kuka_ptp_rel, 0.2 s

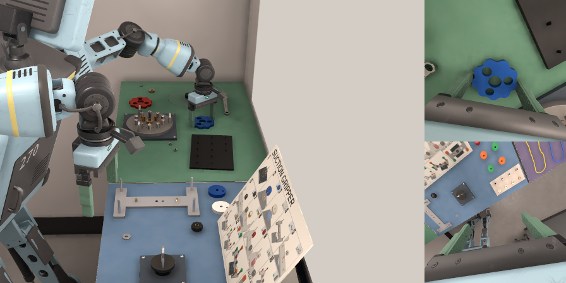R joints -1 136 35 96 132 -91 29, 436 -345 390, 0 0 -100, 0 -100 0, 110. L joints -54 105 37 59 115 -62 -59, 393 707 15, 0 0 -100, -57 -82 0, 93. Torso joints 461. Base. Camera 833 -1208 1047, -18 85 -50, 97 23 4

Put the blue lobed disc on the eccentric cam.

R: PTP_REL {A1 0.08, A2 -0.08, A3 -0.03, A4 0.08, A5 -0.03, A6 -0.01, A7 0.01}
L: PTP_REL {A1 2.91, A2 -1.06, A3 -0.39, A4 1.50, A5 -2.10, A6 -1.59, A7 1.13}
L: GRIP(82.8)
